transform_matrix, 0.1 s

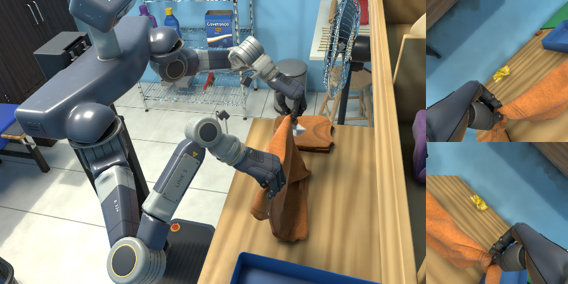R 480 -146 251, 12 2 -99, 97 19 12, 0, tips 12 42 124, 22 49 125, 4 55 125, -13 47 122, -27 49 109. L 493 159 240, 12 -2 -99, -98 18 -12, 0, tips 13 -40 125, 22 -53 126, 3 -54 125, -13 -47 121, -28 -49 109. Base. Camera 605 -729 922, -30 70 -65, 95 30 -12
right matrix: -0.193 0.974 0.116 0.480 0.981 0.192 0.020 -0.146 -0.003 0.118 -0.993 0.251; gripper: 0.000; thumb: 0.012 0.042 0.124; index: 0.022 0.049 0.125; middle: 0.004 0.055 0.125; ring: -0.013 0.047 0.122; little: -0.027 0.049 0.109
left matrix: -0.184 -0.976 0.118 0.493 -0.983 0.184 -0.017 0.159 -0.005 -0.120 -0.993 0.240; gripper: 0.000; thumb: 0.013 -0.040 0.125; index: 0.022 -0.053 0.126; middle: 0.003 -0.054 0.125; ring: -0.013 -0.047 0.121; little: -0.028 -0.049 0.109
base: 0.000 0.000 0.000

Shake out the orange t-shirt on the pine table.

right matrix: -0.203 0.977 0.070 0.458 0.979 0.202 0.012 -0.146 -0.002 0.071 -0.997 0.233; thumb: 0.020 0.080 0.102; index: 0.018 0.027 0.113; middle: 0.005 0.044 0.120; ring: -0.013 0.048 0.122
left matrix: -0.194 -0.978 0.074 0.469 -0.981 0.194 -0.010 0.159 -0.004 -0.075 -0.997 0.222; thumb: 0.021 -0.080 0.102; index: 0.018 -0.028 0.114; middle: 0.004 -0.044 0.120; little: -0.027 -0.049 0.109
